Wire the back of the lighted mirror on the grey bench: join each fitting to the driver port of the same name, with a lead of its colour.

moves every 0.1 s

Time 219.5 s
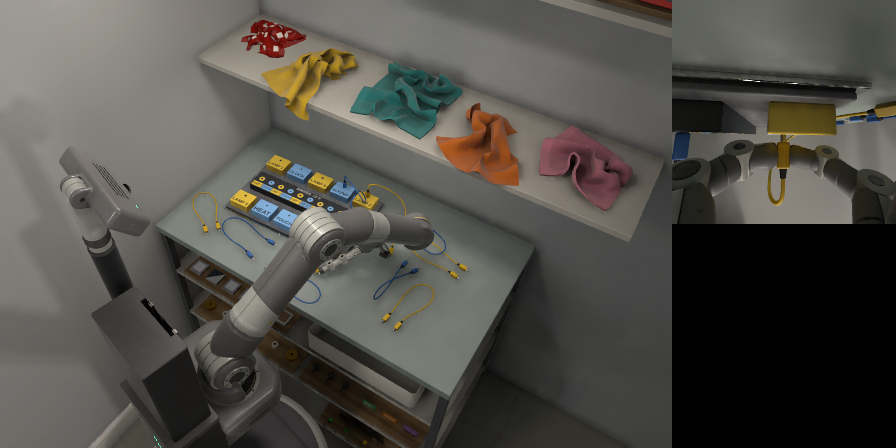C548 R503831540419545538456498410006t500483657i530626656m500513659r470626655e492746464

R499501500
R500502500
R500503500
R500504500
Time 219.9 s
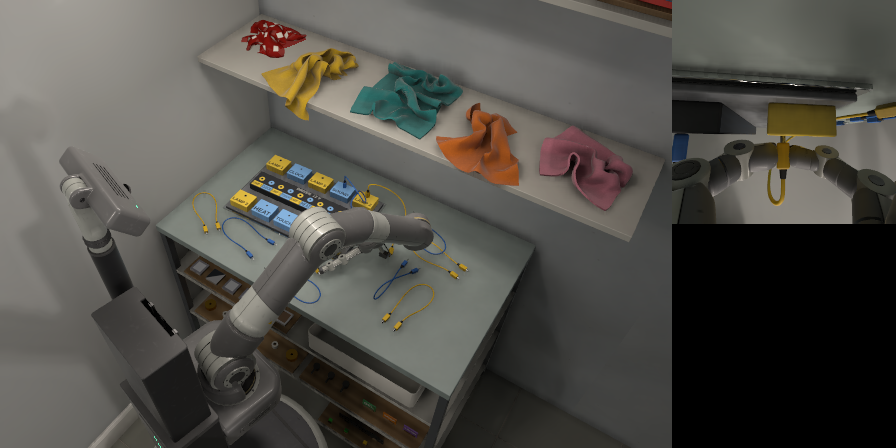C548 R502831540419545538456498410006t500483657i530626656m500513659r470626655e492746464

hold
hold
hold
hold
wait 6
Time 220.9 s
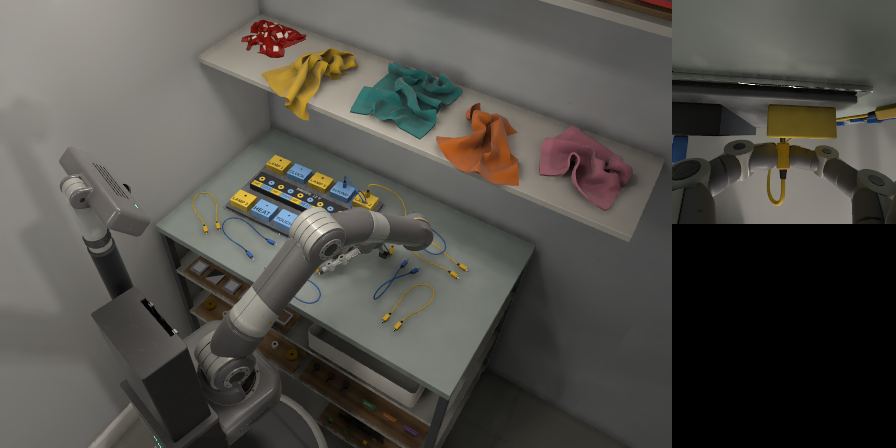C548 R502832540419545538456498410006t500483657i530626656m500513659r470626655e492746464

hold
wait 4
R501502500
hold
Rt500508496m500487493
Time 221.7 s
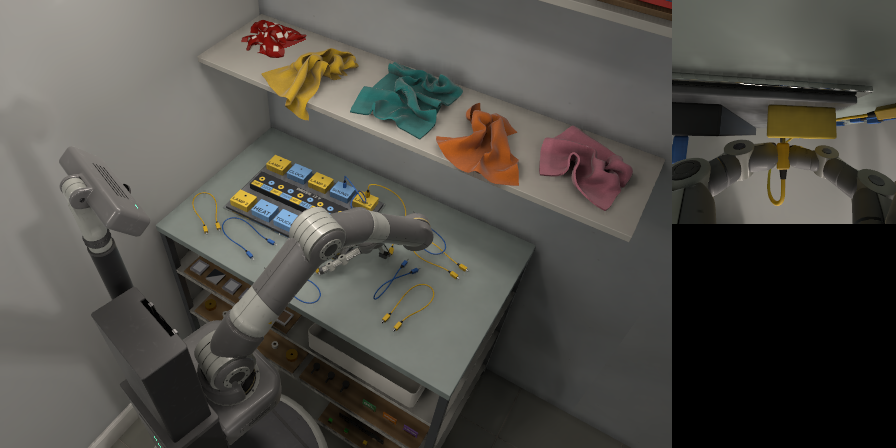C548 R502832540419545538456498410006t500483657i530626656m500513659r470626655e492746464

R500501500t500503498m500494497
R500500500t500499500m500499500
Rt500498500m500501500
R500500500t500498500m500502500
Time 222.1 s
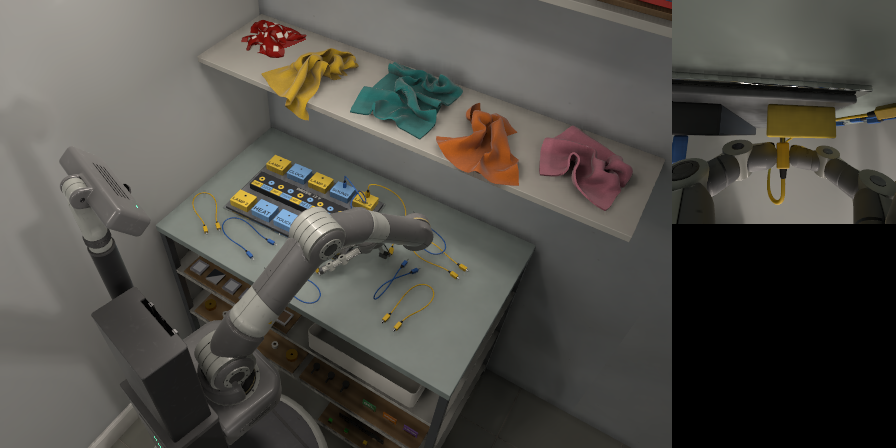C548 R502832540419545538456498410009t500481658i530626656m500514659r470626655e492746464

R500498501497500493500
R499496501492500484500
R497493500488499477500
R499493500485499472500
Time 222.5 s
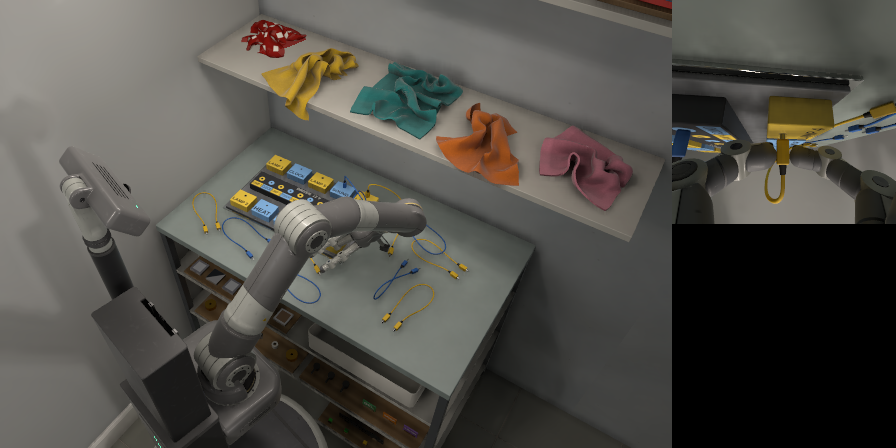C548 R502831540431565532456497410012t500480658i530626656m500516659r470626655e482739465

R499492500484499470500
R499492501484498470500
R500493501485498472500
R500494501487499475500
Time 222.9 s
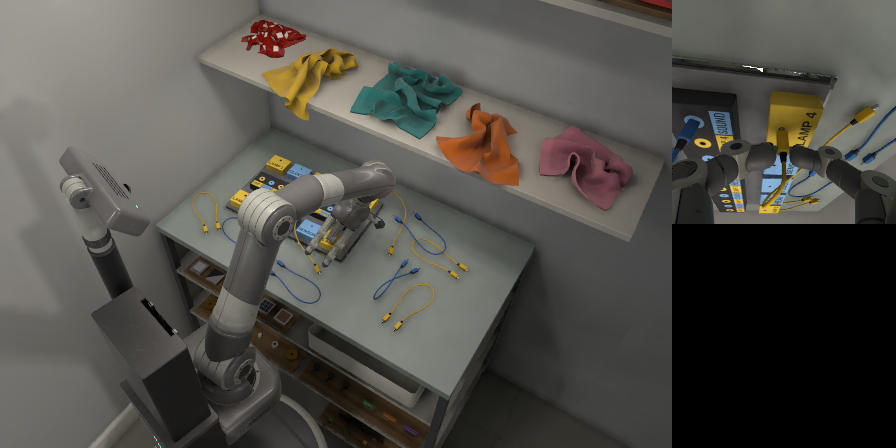C548 R503828540465593511456494410012t500480658i530626656m500516659r470626655e464730464

R499495501492499484500m500501500r500499501
R499498500496499493500i500499501m500502501
hold
R500501500r500499501
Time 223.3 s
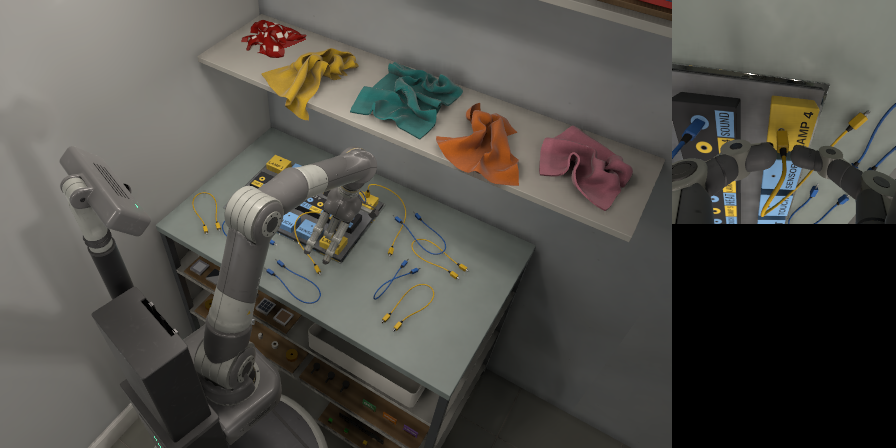C548 R503827540479598504456494410013t500480658i530625656m500517660r470626656e458729464

hold
R499501500
R497501500
R497501500
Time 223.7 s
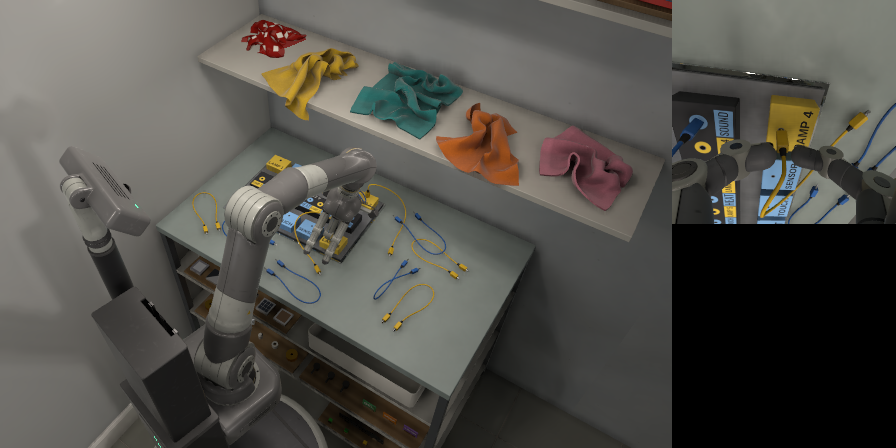C548 R502828540479598503456494410014t500480658i530625657m500517660r470625657e458729464

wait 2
Rt500502500m500498500
Rt500505500m500495500
hold
Rt500504500m500495500
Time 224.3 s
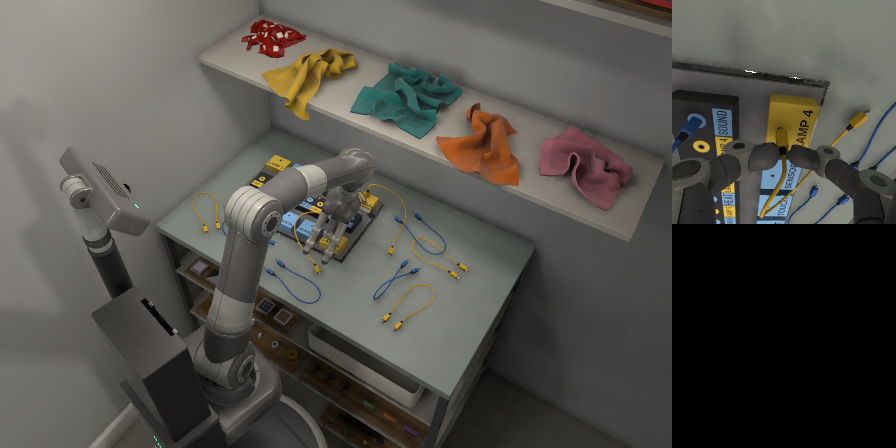C548 R502828540479598503456494410007t500483658i530625657m500514660r470625657e458729464

Rt500499500m500495500
Rt500504498i500498502m500492496r500498502
Rt500512493i500493506m500481488r500494505
Rt500519488i500493506m500472479r500493506
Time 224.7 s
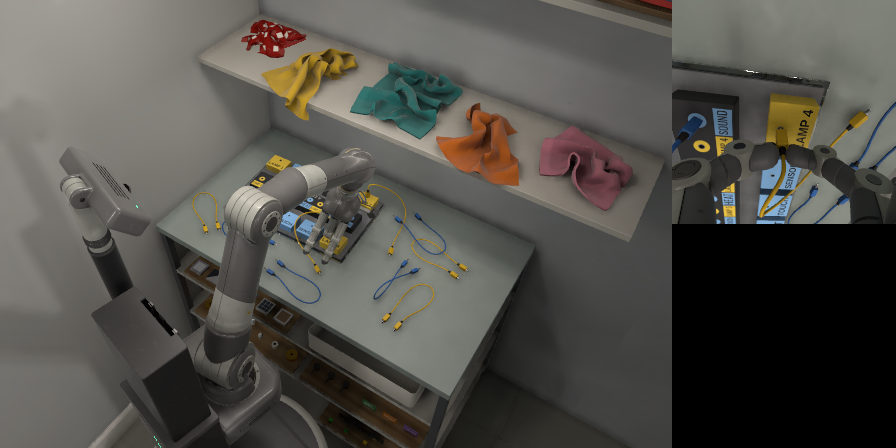C548 R502828540479598504456494410005t500483658i530623659m500511660r470623659e458729464

Rt500520487i500492506m500471478r500493506
Rt500520487i500492506m500470478r500492506
R500501499t500521487i500492506r500492506
Ri500492505m500470477r500492506
